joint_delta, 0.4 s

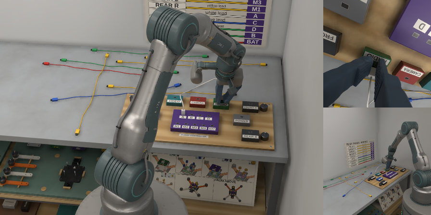R joints 52 28 105 15 41 -48, 407 -412 822, 21 1 -98, 24 97 6, 10. Torso joints 27. Base. Camera -881 94 1964, 74 -17 -65, -24 -97 -3

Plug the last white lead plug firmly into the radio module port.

R499504503501494508490 B500500500
